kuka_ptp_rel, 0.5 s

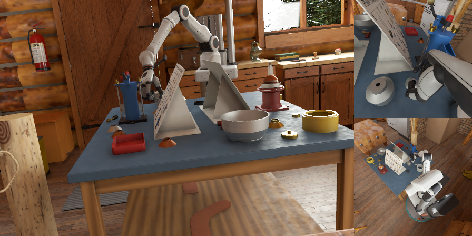R joints 33 47 86 57 36 -70, 739 -252 797, 11 39 -91, 95 -30 -1, 17, tips 24 39 155, 24 94 157, 9 62 106, -14 57 94, -30 55 85. Torso joints 478. Base. Camera 2378 155 1097, -95 -19 -23, -16 98 -11

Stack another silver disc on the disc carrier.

PTP_REL {A1 0.74, A2 3.45, A3 -2.55, A4 1.79, A5 -0.13, A6 -2.02}
